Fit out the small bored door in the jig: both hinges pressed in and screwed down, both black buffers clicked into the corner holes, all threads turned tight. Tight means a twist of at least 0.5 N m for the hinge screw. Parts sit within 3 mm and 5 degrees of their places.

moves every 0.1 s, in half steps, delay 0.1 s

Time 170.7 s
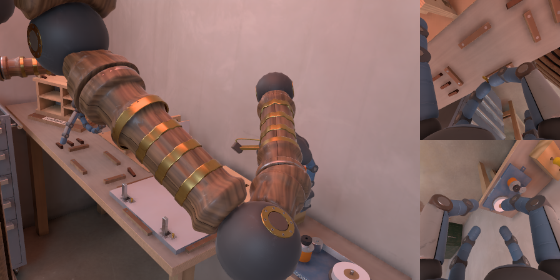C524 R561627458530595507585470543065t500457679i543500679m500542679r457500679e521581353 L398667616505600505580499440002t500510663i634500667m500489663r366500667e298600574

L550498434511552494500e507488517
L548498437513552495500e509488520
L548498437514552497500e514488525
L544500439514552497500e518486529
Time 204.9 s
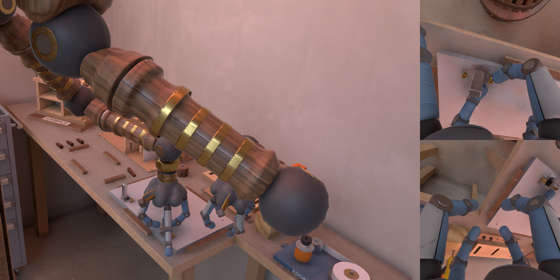C524 R529678500494597524460476589065t500457679i543500679m500542679r457500679e538582383 L482698513500600500402500480020t500519662i641500662m500480663r354500658e398620575

L496484502
L496482502i503500497
L498484501i503500497
L498488501i503500497e506492506
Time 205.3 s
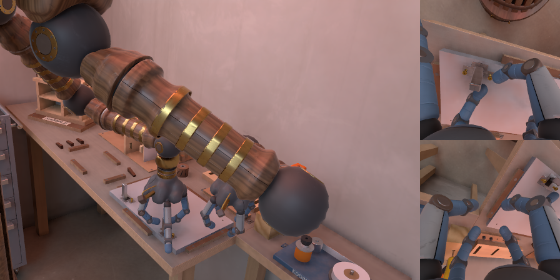C524 R529678500494597524460476589065t500457679i543500679m500542679r457500679e538582383 L481695513500600500402500480020t500519663i640500663m500480663r354500658e398620575

L496492502i507500494e506492506
hold
L497498499i507500493
Li503500497
